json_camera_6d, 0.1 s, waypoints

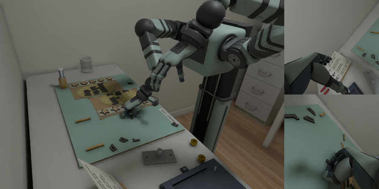R -53 116 941, -5 86 50, -98 6 -20, 8, tips 15 25 90, 15 53 91, 6 37 63, -8 34 56. L 73 -35 538, -5 86 51, 88 -20 43, 81, tips 13 10 103, 18 -89 104, 3 -89 105, -11 -90 102. Base. Camera 584, 5 -86 -50
{"right": {"position": [-0.053, 0.116, 0.941], "rotation": [0.203, 0.502, -0.840, -0.978, 0.064, -0.198], "gripper": 0.008, "thumb": [0.015, 0.025, 0.090], "index": [0.015, 0.053, 0.091], "middle": [0.006, 0.037, 0.063], "ring": [-0.008, 0.034, 0.056]}, "left": {"position": [0.073, -0.035, 0.538], "rotation": [-0.474, -0.466, 0.747, 0.879, -0.205, 0.430], "gripper": 0.081, "thumb": [0.013, 0.010, 0.103], "index": [0.018, -0.089, 0.104], "middle": [0.003, -0.089, 0.105], "ring": [-0.011, -0.090, 0.102]}, "base": [0.000, 0.000, 0.000]}

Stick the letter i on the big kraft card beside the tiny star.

{"right": {"position": [-0.054, 0.118, 0.942], "rotation": [0.206, 0.501, -0.841, -0.978, 0.065, -0.200], "gripper": 0.006, "thumb": [0.015, 0.028, 0.090], "index": [0.015, 0.051, 0.092], "middle": [0.006, 0.037, 0.063], "ring": [-0.009, 0.034, 0.056]}, "left": {"position": [0.073, -0.035, 0.538], "rotation": [-0.474, -0.465, 0.748, 0.879, -0.204, 0.430], "gripper": 0.081, "thumb": [0.013, 0.010, 0.103], "index": [0.018, -0.089, 0.104], "middle": [0.003, -0.089, 0.105], "ring": [-0.011, -0.090, 0.102]}, "base": [0.000, 0.000, 0.000]}
